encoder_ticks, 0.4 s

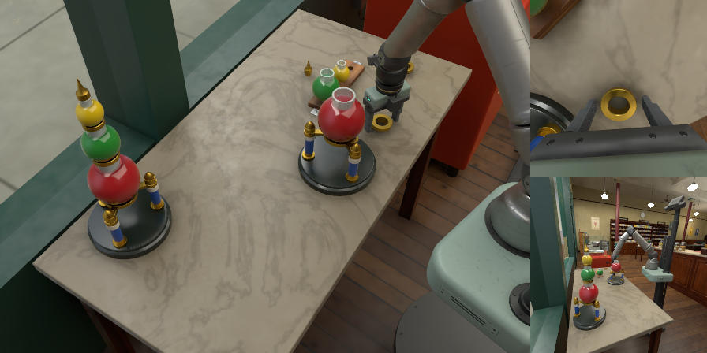R joints 9 41 -5 113 8 26 -5, 498 -110 18, 0 0 -100, -28 -96 0, 76. Torso joints 438. Base. Camera -106 814 1085, 49 -41 -77, -67 -74 -3
2153,2519,1988,3333,2142,2342,1996,76,438,0,0,2048

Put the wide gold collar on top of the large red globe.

2153,2520,1989,3332,2140,2341,1993,36,438,0,0,2048
